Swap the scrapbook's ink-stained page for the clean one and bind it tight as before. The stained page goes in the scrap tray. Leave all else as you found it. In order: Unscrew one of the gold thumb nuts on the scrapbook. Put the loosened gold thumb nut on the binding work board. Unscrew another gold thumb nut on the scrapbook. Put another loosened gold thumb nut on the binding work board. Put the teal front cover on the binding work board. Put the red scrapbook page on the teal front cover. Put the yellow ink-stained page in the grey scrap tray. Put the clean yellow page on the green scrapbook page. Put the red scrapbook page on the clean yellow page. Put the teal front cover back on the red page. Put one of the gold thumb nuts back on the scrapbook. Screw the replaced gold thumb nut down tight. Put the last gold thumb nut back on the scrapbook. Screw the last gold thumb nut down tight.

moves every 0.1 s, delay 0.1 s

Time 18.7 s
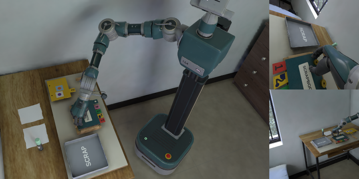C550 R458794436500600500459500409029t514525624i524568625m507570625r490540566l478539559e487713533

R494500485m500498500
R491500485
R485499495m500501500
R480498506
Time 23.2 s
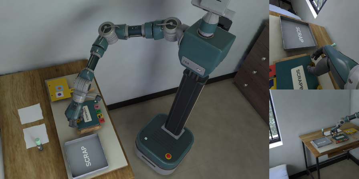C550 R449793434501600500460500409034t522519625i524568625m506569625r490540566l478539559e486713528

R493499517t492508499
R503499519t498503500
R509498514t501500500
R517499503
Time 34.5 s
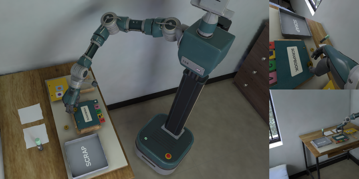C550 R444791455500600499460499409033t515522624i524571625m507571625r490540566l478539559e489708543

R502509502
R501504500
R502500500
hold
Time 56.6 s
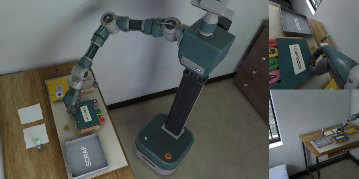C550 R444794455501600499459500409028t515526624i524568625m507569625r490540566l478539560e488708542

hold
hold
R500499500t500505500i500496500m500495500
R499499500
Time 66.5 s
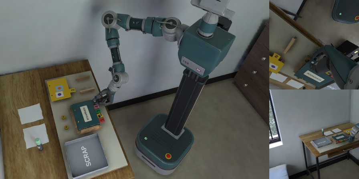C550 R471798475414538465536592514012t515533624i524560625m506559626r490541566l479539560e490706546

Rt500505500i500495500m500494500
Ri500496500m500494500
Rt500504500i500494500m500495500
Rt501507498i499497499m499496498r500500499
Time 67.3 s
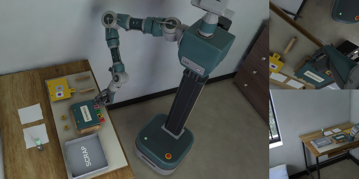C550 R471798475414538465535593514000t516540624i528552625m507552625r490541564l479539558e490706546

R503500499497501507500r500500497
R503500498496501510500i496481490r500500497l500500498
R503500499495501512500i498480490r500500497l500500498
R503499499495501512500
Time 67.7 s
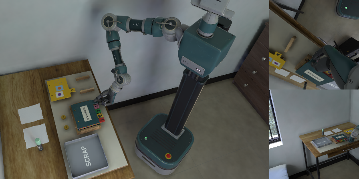C550 R471798475410526465524597509000t515541623i523553625m506552625r490540560l479540555e490709545

R503498499495500512500i496482491r500501497l500501498
R502498500495500511500
R501498500496500511500e500508493
R501498500496500511500t505537479r500501499l500501498
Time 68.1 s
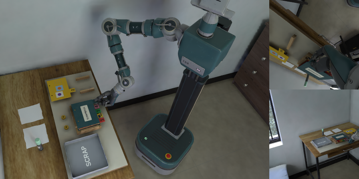C550 R471797474407508464508600502000t515540623i524552625m506552625r490541557l478541553e490714543

R502498500495500511500
R502497501496500509500
R501496500497500507500r499501499
R501497500499500504500
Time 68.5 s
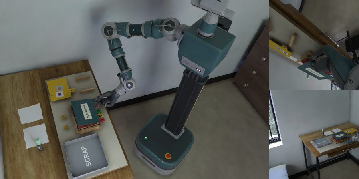C550 R471796474407493464494600497000t515540624i524552625m506552625r490542557l478542551e491718540

R501497500499500502500
hold
hold
hold
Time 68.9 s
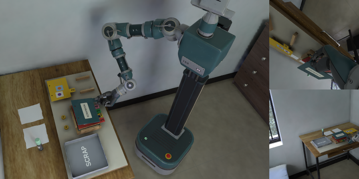C550 R471795474407490464491599496000t515540624i524552624m506552625r490543556l478542551e491719540

R508499495501500500500
R515499489501500499500
R525500481501500497500
R533500474501500496500
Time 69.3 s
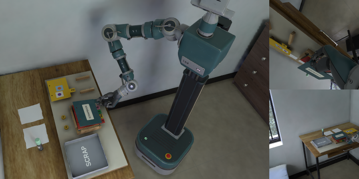C550 R477795471407493464493600497000t515540624i524552624m506551625r490543556l478542551e491721536

R540500467501500496500e501519467
R543500466502500495500e503521462
R545500466502500495500e507523461
R545500466502500495500e510523461
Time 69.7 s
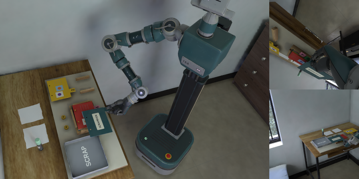C550 R494796456407500463500600500000t515540624i524552624m506551625r490543556l478542551e492731521

R544500466501500495500
R543501466501500495500
R536507472501500496500
R527515478501500497500
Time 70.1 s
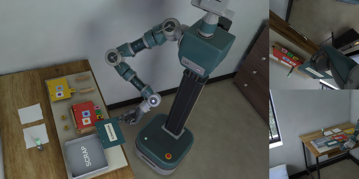C550 R511797442407508463508600502000t515540624i524552624m506551625r490543556l478542551e499740505

R513521489501500497500
R503522497502500496500
R498516501504500491500
R498507500505500486500
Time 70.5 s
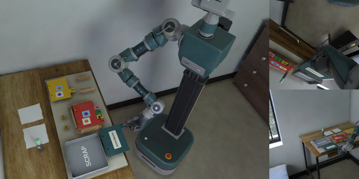C550 R514805439408514464513599505000t515540624i524552624m506551625r490543556l478542551e502744502

R498502500505500485500
R499500500505499488500
R500500499503499492500
R500500500502500496500
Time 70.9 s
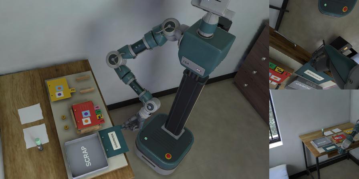C550 R513807439413534465532594512000t515540624i524552625m506552625r490543556l478542551e498740505

R501500500501500497500
R501500500501500498500
hold
hold
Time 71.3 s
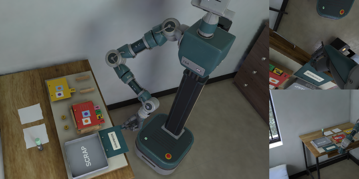C550 R513807439414537466535593513000t515541623i524552625m506552626r490543556l478542551e498739506

hold
hold
hold
R500500500
R500501501m498480486
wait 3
Rt502520492i498491496m499489494
Rt501500500i500499500m500499500
Rt500499500i500501500m500501500
Rt500499500i499501500m500501500
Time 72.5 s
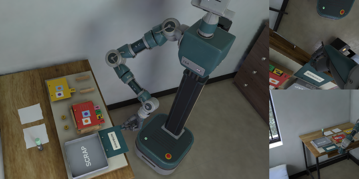C550 R513808439414537466535593513000t515539624i525553625m506553626r490543556l478542551e498739506

Rt500499499i500502499m500502499
Rt500498499i500502499m500502499
Rt500492500i500508500m500509499r500500503l500499503
Rt500492501m500508500r500499504
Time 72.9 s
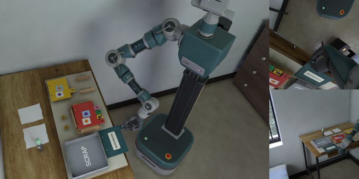C550 R513808439414538466535593513003t515537623i524555625m506555625r490543556l478542551e498739506

Rt500495501r500498507l501498506
Rm500501500l500499503
R505499501t500501500r500501503l500500503
R511499504r500500502l500500502
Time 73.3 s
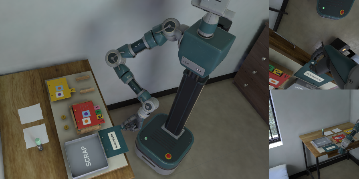C550 R513808439414538466535593513018t515530624i524563625m506563625r490541563l478540556e498739506

R515496507r500500502
R515490508500500499500e499498499
R508480508501500498500l501500501
R495470508501501498500r500499501
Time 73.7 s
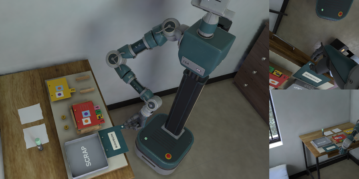C550 R519805442414539466536592513017t515531624i524563625m506563625r490541565l478540558e497738506

R478473508501501498500
R462487507l500499501
R456499506
R459503506
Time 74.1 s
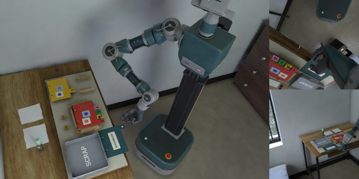C550 R510797445415541467539591514017t515531624i524563625m506563625r490540566l479540559e492731513

R469503506
R481504506
R490503504
hold
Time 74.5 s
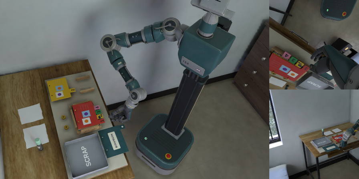C550 R495799448415541467539591514017t515531624i524563625m506563625r490540566l478539560e490726521

hold
hold
R496500495
R489500491500502500500
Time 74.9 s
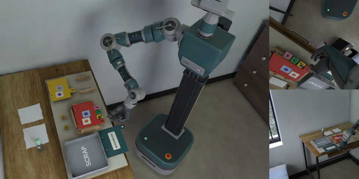C550 R495799448415541467539591514017t515531624i524563625m506563625r490540566l478539560e490725521

R484500488
R483500488500502500500
R485500491
R488499494
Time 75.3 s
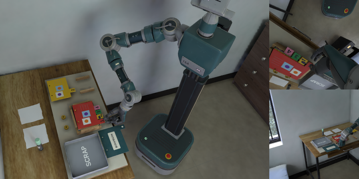C550 R488799444414541469539591513017t515531624i524563625m506563625r490540566l478539560e489725519

R492499497
R496499498
hold
hold
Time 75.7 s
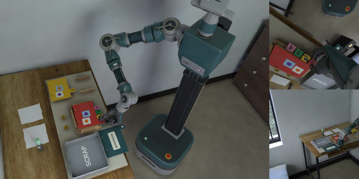C550 R484799442414541470539591513017t515531624i524563625m506563625r490540566l478539560e489724518

hold
Rt500504500i500496500m500495500
hold
Rt500504500i500496500m500495500
Rt500504500i500495500m500495500
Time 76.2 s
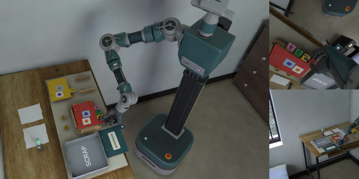C550 R484799442414541469539591513010t515534624i524559625m506558625r490540566l478539560e489724518

Rt500504500m500495500
Rt500504500i500495500m500495500
Rt500504500i500495500m500495500
Rt500501500i500498500m500499499
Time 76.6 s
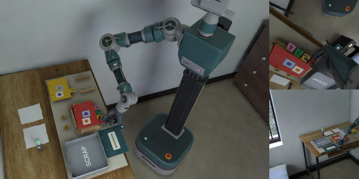C550 R484799442414541469539591513001t515538625i524554626m506554626r490540566l478539560e489724518

Rt502515494i498494497m500493495r500500499l501500499
Rt504530485i496487493m499486491r500500497l501500497
Rt506539477i495482490m498481488
Rt505536479r500500497l501501497
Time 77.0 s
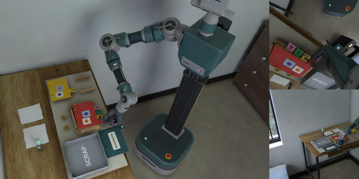C550 R484799442414541469539591513000t515541623i524553625m507553625r490540564l479539557e489724518

R502500501499499503500m498480488r500500497l501501497
R502500503497498508500
R502500503496498512500r500500497l500500498
R502500503495498513500
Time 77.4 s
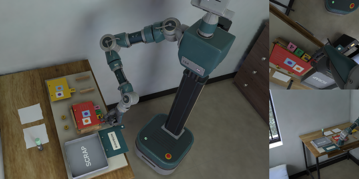C550 R484799442412534467532594511000t515542623i524553625m506553625r490540561l479540554e489725519

R502498501495499513500r500501497l500500498
R502498501495499512500
R502497500495500511500
R502498500496500511500m499482489r500501498l500501499
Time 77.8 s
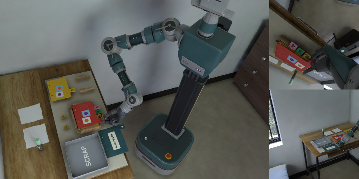C550 R484798443408515464514599505000t515541623i524553624m506552625r490540558l479540552e491729519

R502498500496500511500e503506494
R502498500495500512500
R501497500496500510500t505536479r500502499l500501499
R501497500497500508500
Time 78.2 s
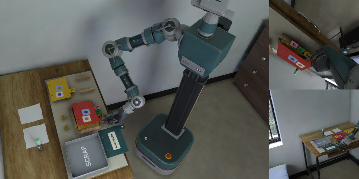C550 R484796443407496464496600498000t515541623i524553624m505552624r490542556l478541551e493733516

R501497500498500505500
R502497500499500503500
R501497501
R501498500
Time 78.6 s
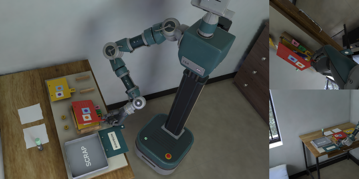C550 R484795443407490464491600496000t515541623i524553624m505552624r490543556l478542551e494734515

hold
hold
hold
R507499495501500500500
R515499489501500499500
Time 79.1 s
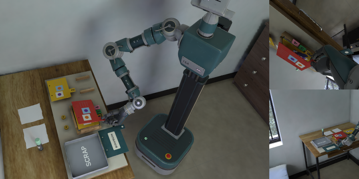C550 R484795443407490464491600496000t515541623i524553624m505552624r490543556l478542551e494734515

R524500482502500498500
R531500477503500497500
R538500471503501496500
R542500467504501495500e517514461
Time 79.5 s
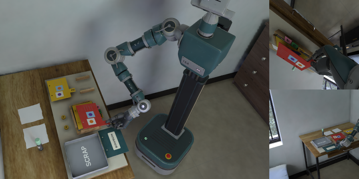C550 R494795434407495464495600499000t515541623i524553624m505552624r490543556l478542551e499740504

R543500466504500495500e520513459
R543499466504500495500e523512461
R543500467504500495500e527512462
R542501467504500495500e529510463
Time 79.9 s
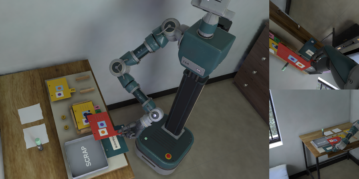C550 R512796419407505464503600505000t515541623i524553624m505552624r490543556l478542551e508745487

R537506470503500496500
R530511476503500497500
R516518487502500497500
R504522496501500497500
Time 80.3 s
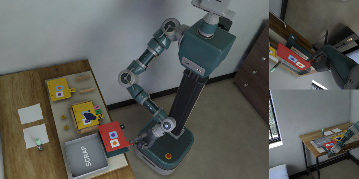C550 R525798408407511465508599510000t515541623i524553624m505552624r490543556l478542551e517748477

R498518501501500492500
R498509501501500486500
R498503500502500485500
R499501500502500486500
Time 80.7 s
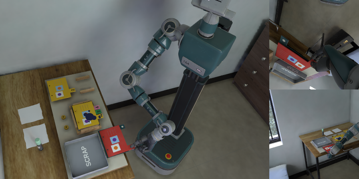C550 R526806407409523466520597511000t515541623i524552624m505552625r490543556l478542551e518750479

R500501500501500491500
R500500500500500495500
hold
R501500500501500498500t504535479
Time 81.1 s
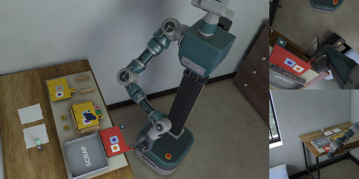C550 R526807407413536466534593513000t515541623i524552624m505552625r490543556l478542551e515749481

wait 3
Rt502519492i498491496m500490495
Rt500500501i500499500m500499500
Rt500499500i500501500m500501500
Rt500499500i500502500m499502500
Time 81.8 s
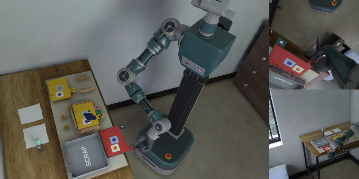C550 R526807407414538466535593513000t514539624i524553625m506553626r490543556l478542551e515749481

Rt500499499i500502499m500502499
Rt500499499i500502499m500502499
Rt500493500i500507500m500507500r500499504l500499503
Rt500492500i500507501m500507500
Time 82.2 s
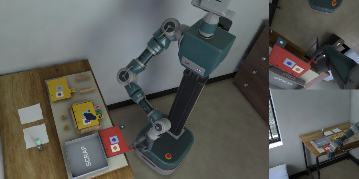C550 R526807407414538466536592514004t514537623i524556624m505556625r490543556l478542551e515749481

Rt501494501m501505500r500498507l501498506
Rt501498501m501502500l500499504
R504499501r499501503l500500503
R510500504r500500502l500500502
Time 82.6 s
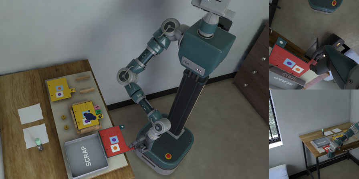C550 R526807407414538466536592514017t515530624i524562625m506562625r490541563l478540556e515749481

R515497507r500500502
R515492510501500499500
R509482514502500496500l501500501
R499472520502500494500r500499501
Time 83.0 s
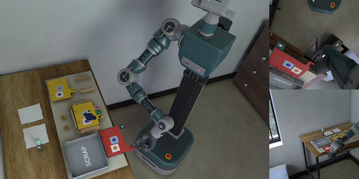C550 R530806410414539466536592514017t515531625i524562625m506562625r490541565l478539558e516749482

R487473526502500495500
R475485533501501497500
R468495537501501499500
R466500538
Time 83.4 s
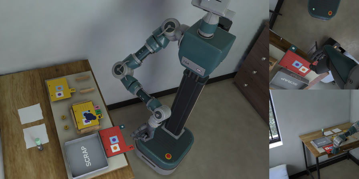C550 R524797423417546467543589516017t515531625i524562625m506562625r490540566l479540559e504744497

R466501537
R465502536
R465502536
R466502536
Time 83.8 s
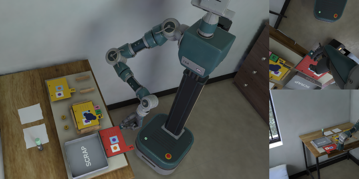C550 R511797437417546468543589516017t515531625i524562625m506562625r490540566l479540559e498739511

R469502533
R473502528
R478502520
R485503512
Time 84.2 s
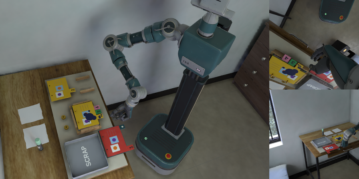C550 R496798452417546468543589516017t515531625i524562625m506562625r490540566l479540559e493729530

R492502506
R497501502
hold
hold
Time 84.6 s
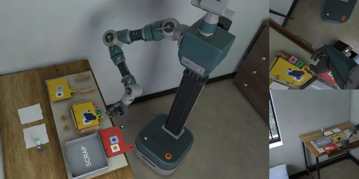C550 R492799454417546468543589516017t515531625i524562625m506562625r490540566l479540559e493728532

hold
R495500497
R488500495500501500500
R484500493
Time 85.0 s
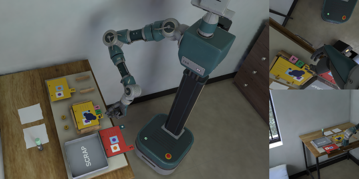C550 R490800454417546468543589516017t515531625i524562625m506562625r490540566l479540559e493728532

R483500492
R485499493
R488499495
R493499497
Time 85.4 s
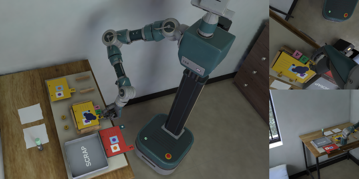C550 R482800450417546469543589516017t515531625i524562625m506562625r490540566l479540559e492727531

R497500499
hold
R501499500
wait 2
Rt500504500i500498500m500497500
